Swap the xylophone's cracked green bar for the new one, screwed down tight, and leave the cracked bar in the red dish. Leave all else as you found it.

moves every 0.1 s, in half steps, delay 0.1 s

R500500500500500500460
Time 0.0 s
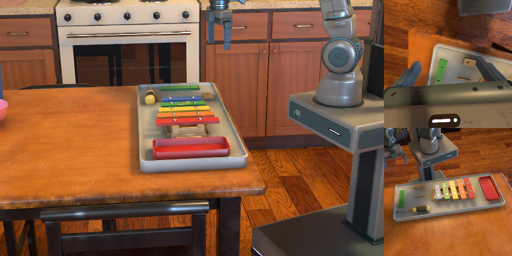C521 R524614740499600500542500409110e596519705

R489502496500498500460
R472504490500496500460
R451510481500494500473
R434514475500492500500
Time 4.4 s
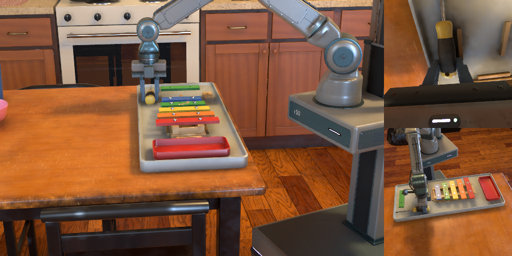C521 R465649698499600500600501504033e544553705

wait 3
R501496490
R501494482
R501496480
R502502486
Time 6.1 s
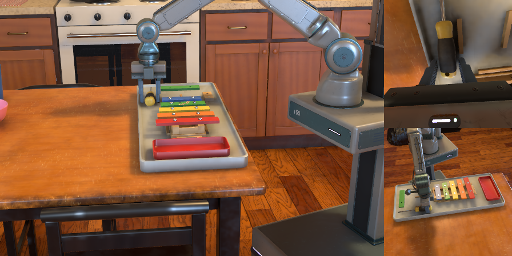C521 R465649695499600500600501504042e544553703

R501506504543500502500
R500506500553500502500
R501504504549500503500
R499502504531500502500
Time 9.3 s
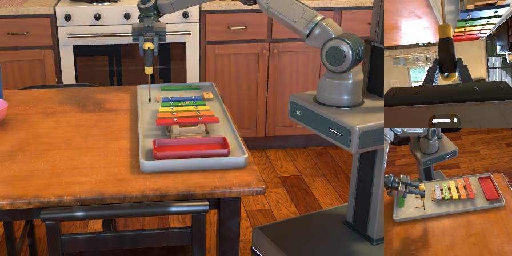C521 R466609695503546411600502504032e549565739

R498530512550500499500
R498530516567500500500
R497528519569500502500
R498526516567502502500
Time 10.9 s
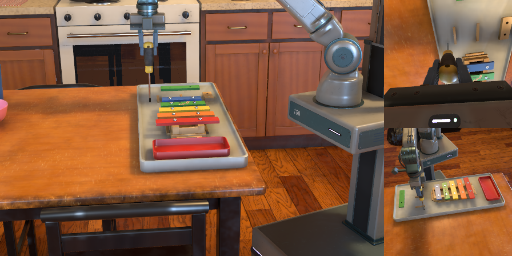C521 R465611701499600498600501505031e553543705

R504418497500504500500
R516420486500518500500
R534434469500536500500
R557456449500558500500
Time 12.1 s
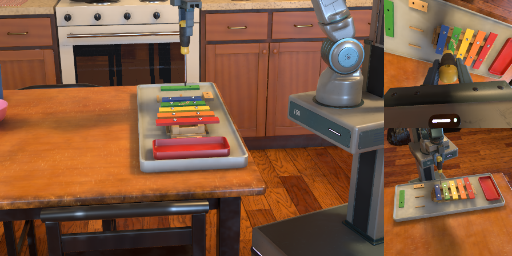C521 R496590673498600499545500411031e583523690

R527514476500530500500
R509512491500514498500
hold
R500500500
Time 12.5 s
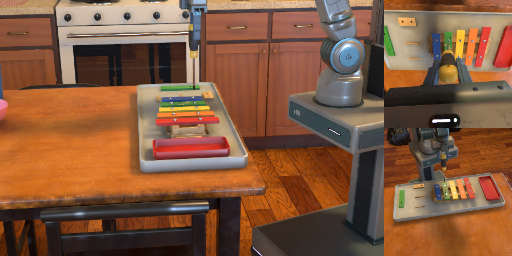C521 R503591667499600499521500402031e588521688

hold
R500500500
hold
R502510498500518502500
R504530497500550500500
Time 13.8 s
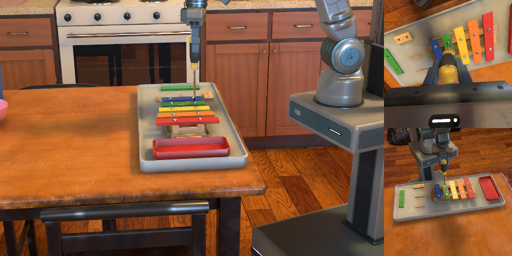C521 R504600666498600499489499401031e587521687

R500512502500466500500
R500512502500460498500
R500510502500460498500
R500510500500460498500
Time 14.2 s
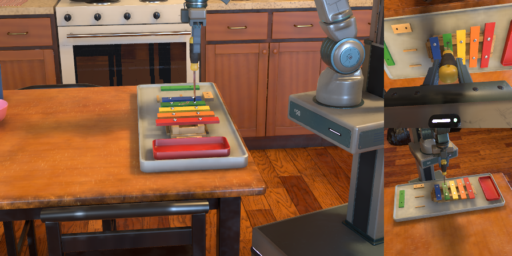C521 R503601667498600499513499401031e587521688

R500510502500458498500
R500510500500456498500
R500510502500452500500
R498510502500444500500
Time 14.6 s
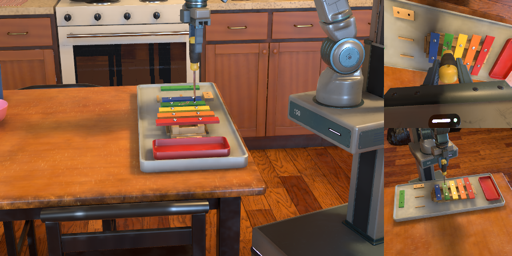C521 R503601667498600499541500409031e587521689

R498510502500430498500
R496510501500416498500
R496510501500400500500
R496512501500388500500
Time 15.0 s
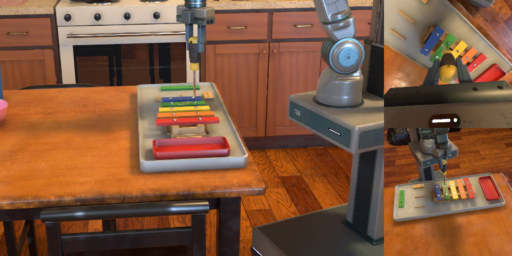C521 R503601667499600498581500442031e586521690

R496512501500380500500e487506520
R496512501500378500500e485506520
R494512501500376498500
R496512499500376498500
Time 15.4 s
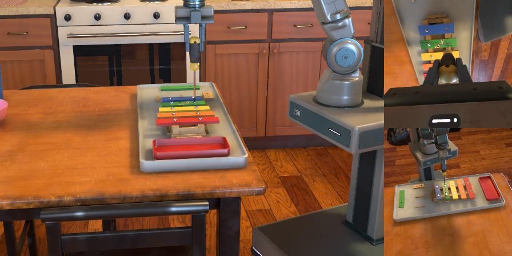C521 R502601668500600499598501522031e584522693

R496512499500402500500
R498512498500450500500
hold
R500512500500496500500
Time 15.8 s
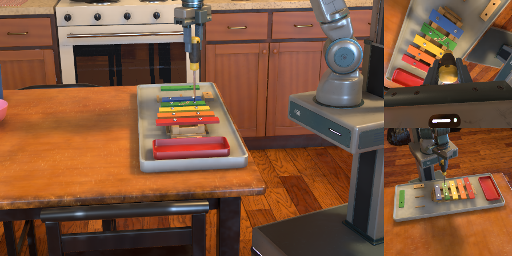C521 R502601667500600499572500569031e582523695

R500512500
hold
R498508500500504498500
R500498500500512498500
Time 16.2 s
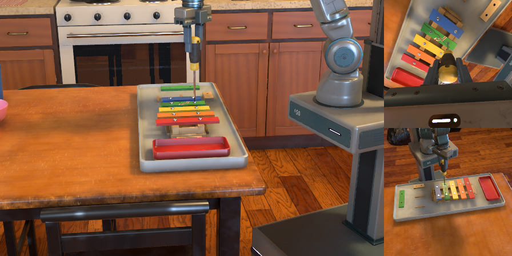C521 R502601667500600499572501570031e582523695

R500486500500512500500
R502472500
R498464500500516500500
R490466499500538500500
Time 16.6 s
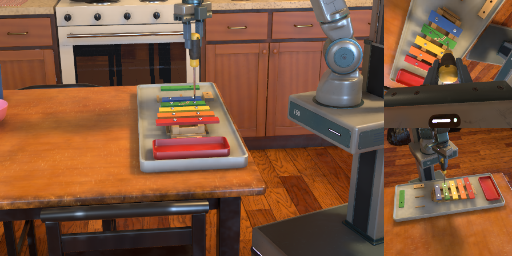C521 R502597667500600499576500565031e583522695

R484474498500562500500
R482484499500584500500
R480494499500598500500
R477498497500604500500
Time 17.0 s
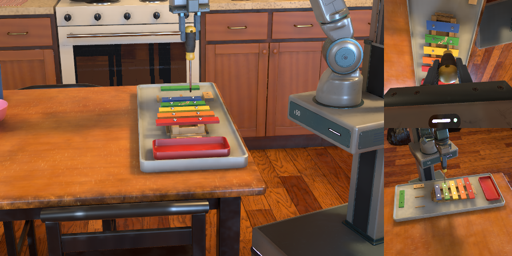C521 R498592667500600499598500520031e582523693

R477498495500604500500
R477498495500604500500
R477498495500602500500
R477498495500602500500
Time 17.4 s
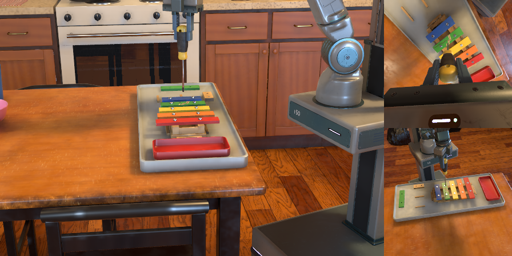C521 R494592666499600498586500448031e579524690

R475498496500604500500
R475498494500604500500
R475498494500600500500
R477498493500594500500
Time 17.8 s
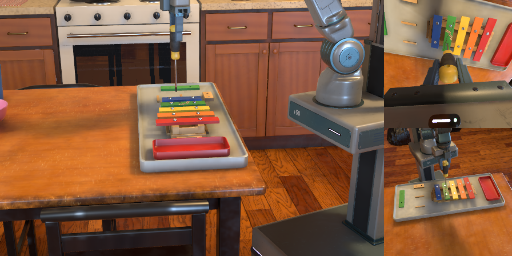C521 R488592665499600499528499404031e575527687

R483498496500570500500
R492498499500536500500
R498498500
hold
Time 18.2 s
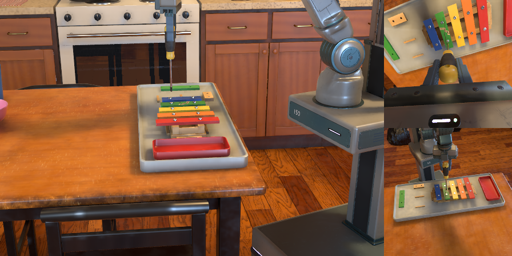C521 R486591664499600499487499401031e572529684

hold
R500520500
R500540502500502502500
R500544500
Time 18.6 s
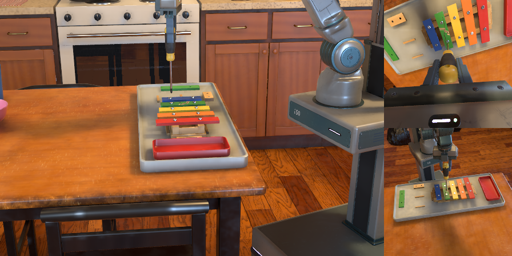C521 R486594664498600499487499401031e572529684

R500534500
R500526500
R500522500
R500514500
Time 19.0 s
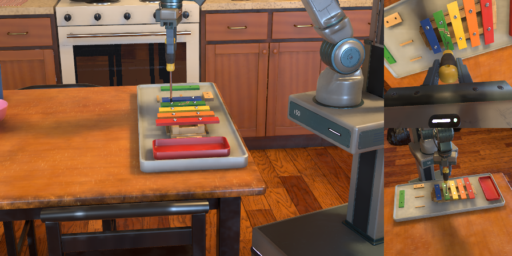C521 R485600664498600499486499401031e571529684

R500514500500496498500
R498514500500484498500
R500514500500470498500
R500514502500464500500
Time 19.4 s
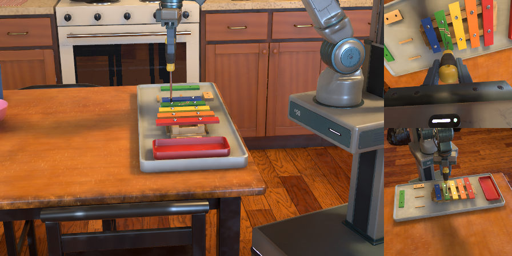C521 R486600664498600499494499400031e571529684

R500512502500462498500
R500512502500460498500
R500512502500460498500
R500512502500458498500
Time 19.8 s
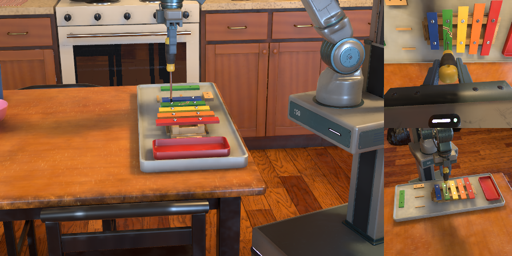C521 R486601665498600499521500402031e571529685

R498512502500456498500
R498512500500448498500
R498512502500438498500
R498512502500422500500
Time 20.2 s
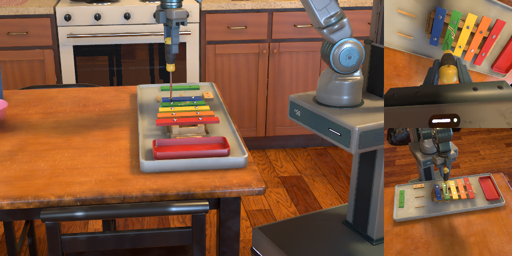C521 R485601665498600499548500412031e570529687

R498512502500408500500
R496512503500394498500
R494512501500384498500
R494512501500380498500
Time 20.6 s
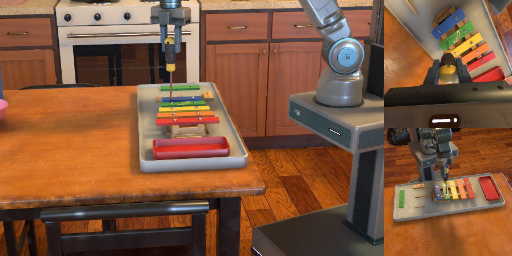C521 R485601666499600498590500457031e569530690

R496512499500378500500e484510527
R496512499500376500500
R496512499500384500500
R496512499500426498500
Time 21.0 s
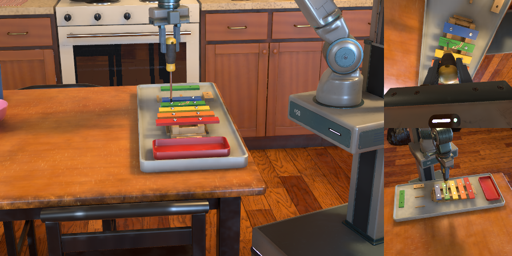C521 R484601665500600499586500551031e566532695

R498512500498470500500
R498512500498494500500
hold
hold
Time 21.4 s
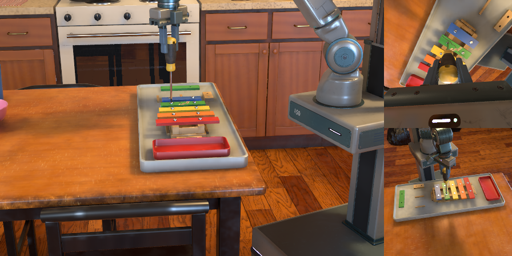C521 R484601665500600499573501569031e565532696

R498504500500508500500
R500494500500514500500
R500480500500512500500
R500466502
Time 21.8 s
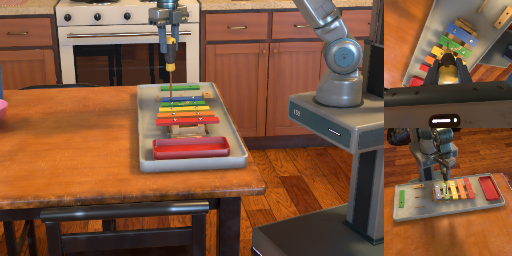C521 R484600665501600499577500564031e565532696

R498464514500504502500
R492468527502508502500
R488480554504516501500
R483494575505520503500
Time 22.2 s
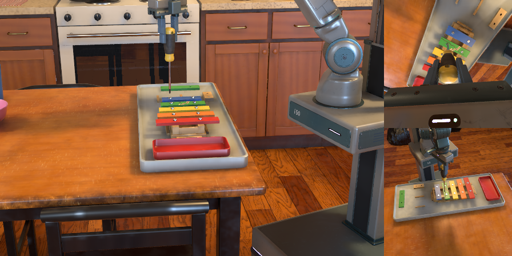C521 R483594668500600500579501561031e566531696

R479502590507524505500
R477500590509526505500
R477502590509526505500
R477502590509524505500
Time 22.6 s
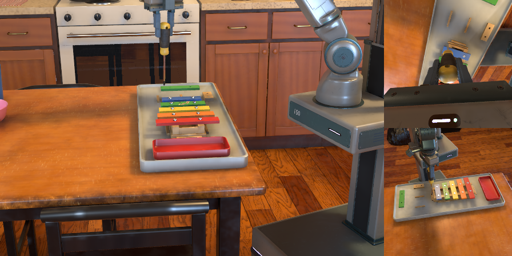C521 R478593687497600505589500545031e566532700

R475502593509526505500
R473502589508526503500
R471504589508526503500
R471504589508526503500
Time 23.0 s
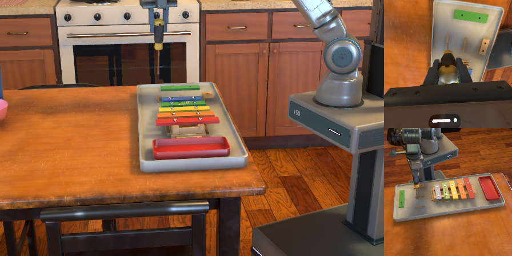C521 R473594706496599512596501528031e564534704

R468504588510526503500
R470510585510524503500
R472532571510520501500
R479554552510516501500
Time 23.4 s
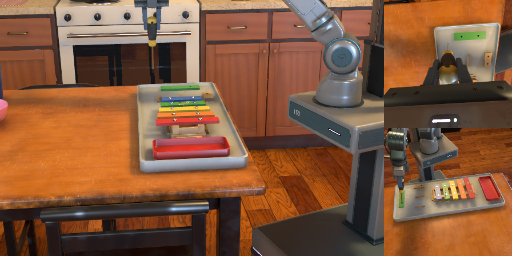C521 R467595724497598519599501510031e557540708

R487568524510510501500
R497568505510504503500
R499554496
R501540492
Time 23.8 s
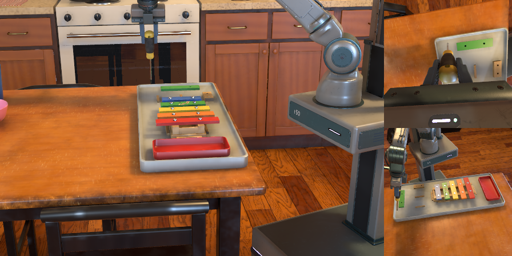C521 R464609729498597526600501504031e552545708

R501526478496500499500
R502522455492500499500
R502530431484500498500
R504542419478500499500
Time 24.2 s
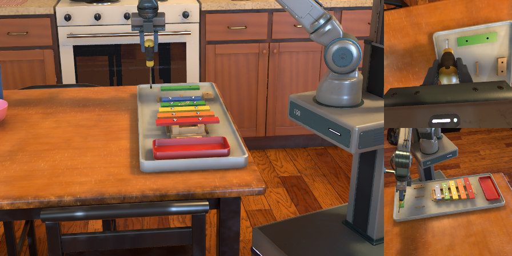C521 R464615723498597524600501504032e552545707

R504554417475500498500
R503562421477500497500
R504572429477500497500
R503578437480500499500
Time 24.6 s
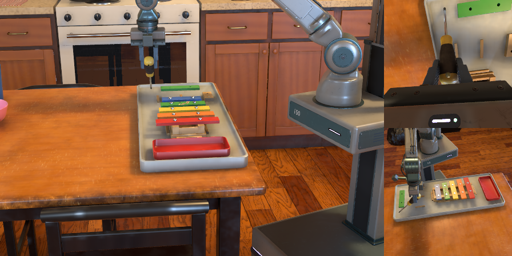C521 R465626706499600509600500504032e551546705

R503580449486500500500e481522511
R502580461492500499500e479526507
R502570473e482522501
R502558484496500501500e485520496
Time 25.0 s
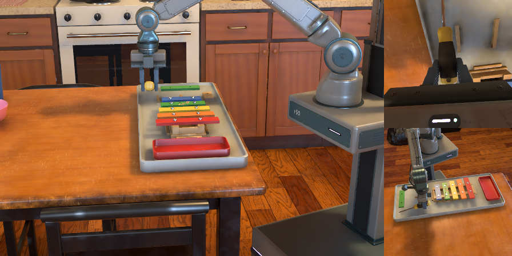C521 R465642697500600501600500504032e547550706

R501544490e488516500
R501536494
R499520496
R500508498
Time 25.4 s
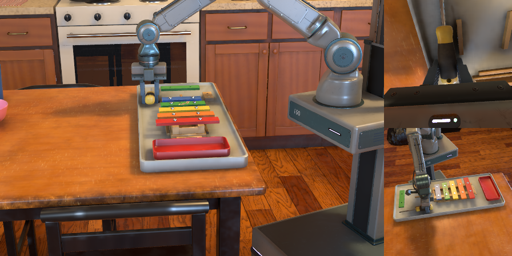C521 R465651695499600501600501504032e544554705

hold
R500502500498500500500
hold
R500502500498500500511
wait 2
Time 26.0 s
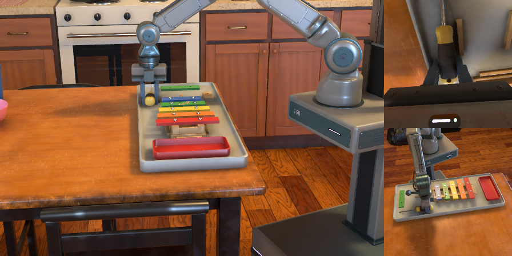C521 R465651695499600501600501504039e544554705

R500498500
R500494500
R500478500
R500456500
